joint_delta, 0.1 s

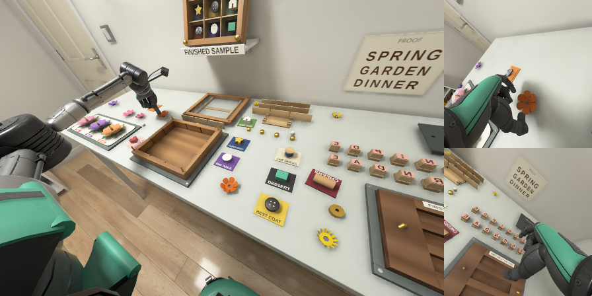R joints 125 73 -83 130 -101 86 -122, 481 -216 969, 0 0 -100, 100 -1 0, 57, tips 15 -2 124, 15 96 125, 6 43 74, -10 40 66, -22 39 59. L joints 101 78 -80 69 58 -71 56, 566 664 850, 1 -1 -100, -49 -87 1, 32, tips 16 -14 108, 16 -79 109, 6 -44 74, -10 -40 66, -21 -39 60. Torso joints 129. Base. Head 31 30. Camera 201 47 1165, 57 45 -69, 50 -86 -15

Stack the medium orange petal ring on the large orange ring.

R500500500500500500500501t500499500i500500500m500500500r500500500l500500499 L497490500494497503506501t500500500i500500500m500500500r500500500l500500500 B500500500
